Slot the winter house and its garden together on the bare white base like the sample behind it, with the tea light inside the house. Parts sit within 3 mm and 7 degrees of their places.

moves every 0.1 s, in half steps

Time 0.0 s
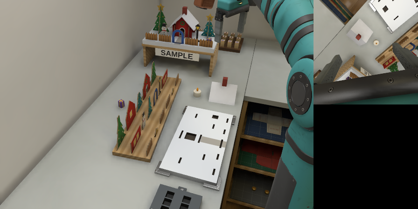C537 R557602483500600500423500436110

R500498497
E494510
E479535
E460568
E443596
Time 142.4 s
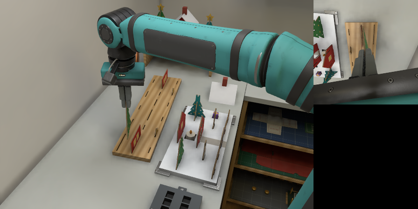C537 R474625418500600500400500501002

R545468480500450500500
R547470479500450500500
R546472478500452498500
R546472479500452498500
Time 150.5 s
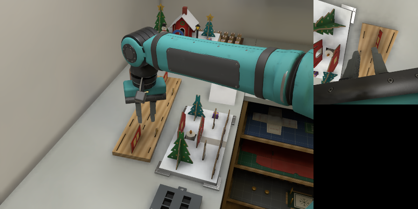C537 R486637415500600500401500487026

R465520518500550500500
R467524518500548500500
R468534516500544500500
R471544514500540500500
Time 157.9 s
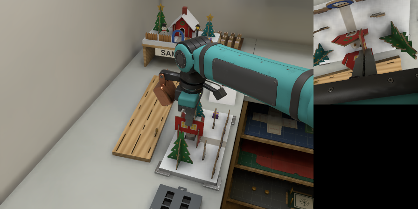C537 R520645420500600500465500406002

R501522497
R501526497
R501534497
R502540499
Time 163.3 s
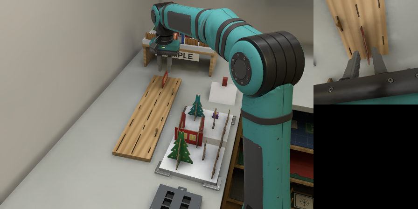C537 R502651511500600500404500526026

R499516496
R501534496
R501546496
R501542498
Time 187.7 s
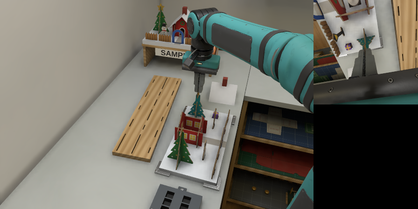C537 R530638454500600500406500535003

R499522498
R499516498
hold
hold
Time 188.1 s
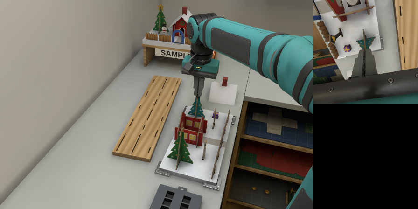C537 R530642455500600500406500535003

hold
R501498497500500500538
hold
hold
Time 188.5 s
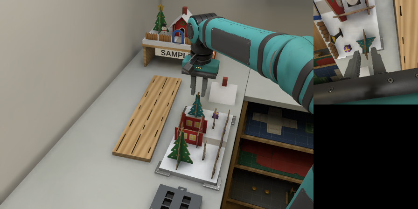C537 R530642454500600500406500535034

hold
hold
R502482499
R503462501
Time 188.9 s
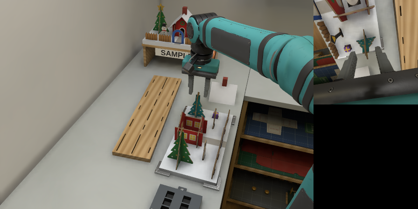C537 R530641455500600500406500535041

R514440514
R529432532
R552442560500498500500
R571462583500496500500
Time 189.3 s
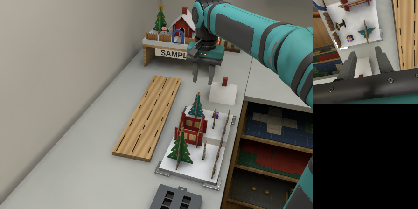C537 R535631460500600500406500534041

R583486597500494500500
R588502604500494500500
R589514604502494499500
R588522603502494499500
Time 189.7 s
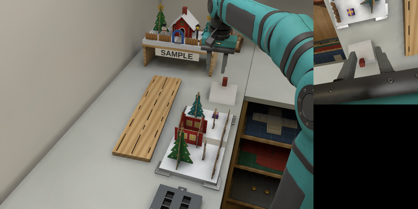C537 R549631477500600500405500531041

R585536596502494499500
R577548589
R558554566
R536552541
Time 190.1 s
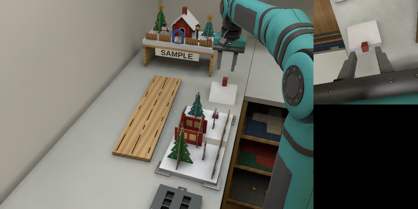C537 R560639491499600500404500529041

R515536516
R505520503
hold
hold
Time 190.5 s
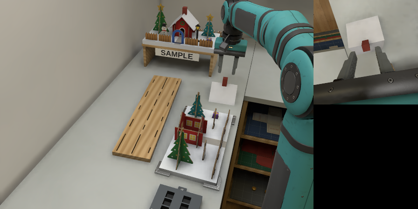C537 R562643492500600500404500529041

R499498498
hold
R499502498
R499516498
R499532498
R499546498
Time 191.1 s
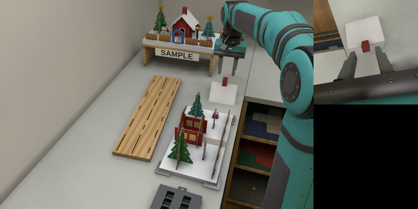C537 R562645493500600500404500529041

R499548498500498500500
R499542496
R499532496
hold
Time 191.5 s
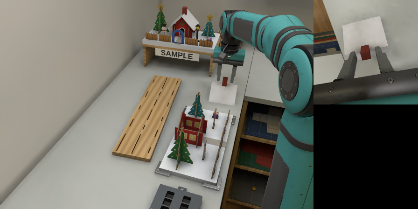C537 R562653493500600500404500528041

hold
hold
hold
R499498498500500500495
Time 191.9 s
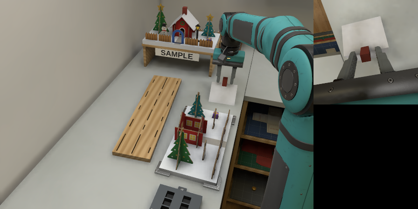C537 R561654493500600500404500528041

hold
hold
R501496496500500500495
R501496496
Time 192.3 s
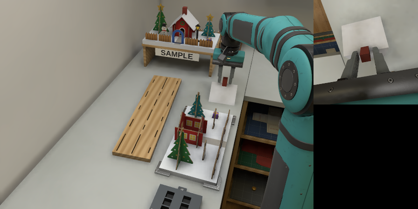C537 R561654493500600500404500528031

R501496496500500500495
R499498498
R499498498500500500495
hold
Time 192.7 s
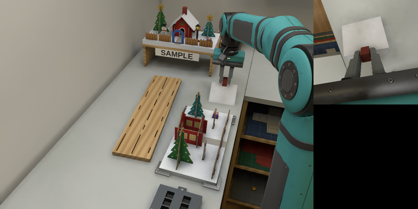C537 R562654493500600500404500528021

R499498498500500500495
hold
R499496498500500500495
hold
R499496498500500500495
R501490496
R499472496502500499504
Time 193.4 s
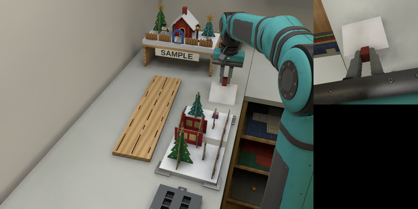C537 R561654493500600500404500528017

R498444492
R492412486
R483388472
R474380453500502500500
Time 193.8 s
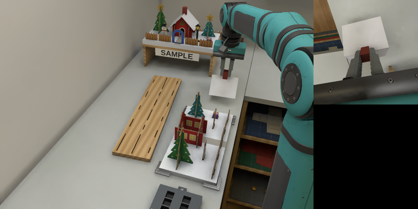C537 R560643491500600501404500528017

R462384436
R453396418498504501500
R445408406
R439422397498504501500
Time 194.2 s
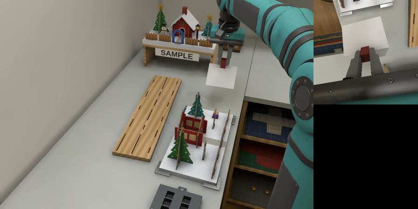C537 R554626480500600500405500530017

R437432392
R433444387500504500500
R432450385
R430456382500504500500
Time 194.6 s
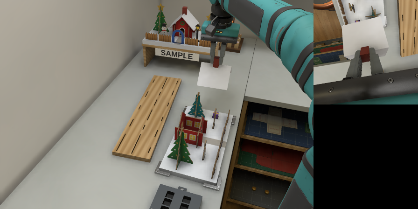C537 R543616463501600500405500532017

R431462382
R430472378499504503500
R429486380499504503500
R430506383
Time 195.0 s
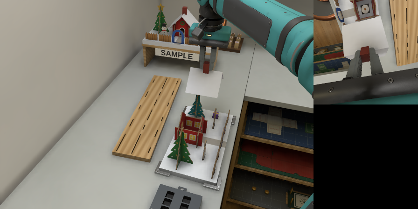C537 R533611446501600501406500533017

R437532393
R451564416
R466586442
R483598470
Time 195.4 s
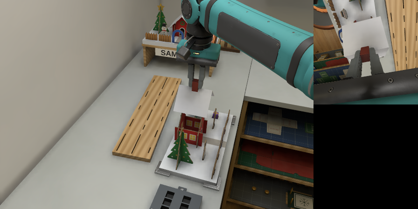C537 R523619429500600500406500534017

R493592488500502500500
R501576496
R501556497
R501532497
